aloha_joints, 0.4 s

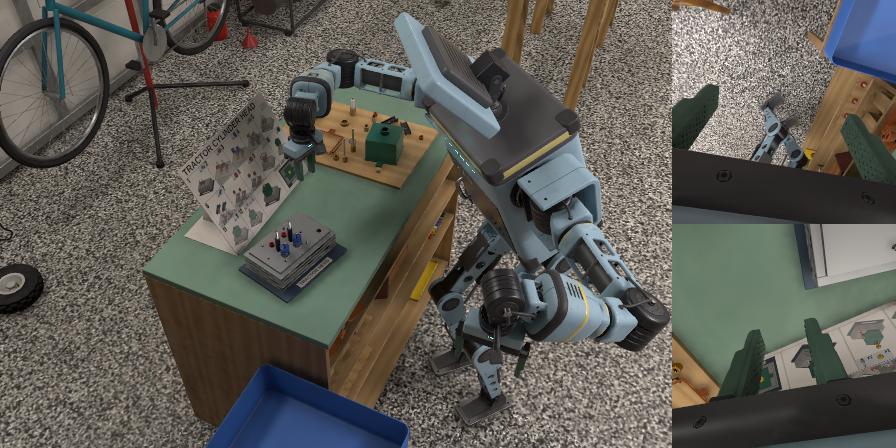R joints 115 53 -81 106 93 -99 -65, 489 -272 181, 1 0 -100, 88 47 1, 37. L joints 95 87 -46 107 96 -114 65, 374 511 257, 0 0 -100, 70 -72 0, 110. Torso joints 427. Base. Camera 897 1117 1399, -24 -67 -70, -93 37 -4
[1.664, 1.514, -0.807, 1.860, 1.684, -1.990, 1.136, 1.00, 2.006, 0.917, -1.406, 1.844, 1.621, -1.727, -1.128, 0.33, 0.427, 0.000, 0.000, 0.000]

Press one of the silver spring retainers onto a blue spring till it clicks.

[1.665, 1.513, -0.806, 1.860, 1.683, -1.992, 1.136, 1.00, 1.933, 1.205, -1.380, 1.975, 1.602, -1.697, -1.290, 0.33, 0.427, 0.000, 0.000, 0.000]
